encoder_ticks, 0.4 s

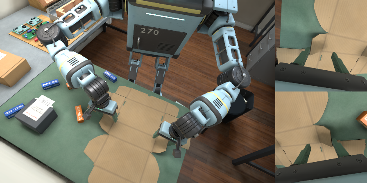R joints 90 43 -81 98 -102 76 -111, 507 -185 66, 5 19 -98, -26 -95 -20, 66. L joints 92 17 -77 66 80 -82 31, 577 76 66, -5 -20 -98, -25 -95 20, 67. Torso joints 452. Base. Camera 839 -95 777, -58 4 -82, -10 99 12
3067,2537,1126,3162,889,2910,781,66,3090,2242,1171,2798,2961,1110,2403,67,452,0,0,2048

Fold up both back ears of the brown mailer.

2946,2657,1182,3174,972,2704,615,59,3021,2283,1243,2691,3095,1169,2203,60,452,0,0,2048
